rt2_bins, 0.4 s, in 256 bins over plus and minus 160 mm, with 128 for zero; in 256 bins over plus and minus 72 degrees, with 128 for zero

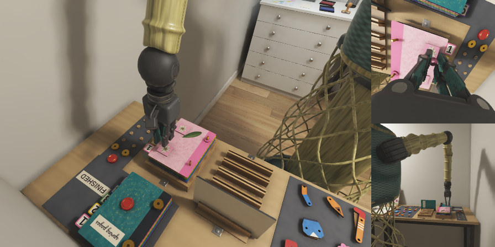R 722 -146 922, 0 0 -100, 56 -83 0, 15. Base. Camera 834 220 1375, -31 -62 -72, -91 42 3

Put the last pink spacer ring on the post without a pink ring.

0 102 184 141 128 128 128 229 128 128 128
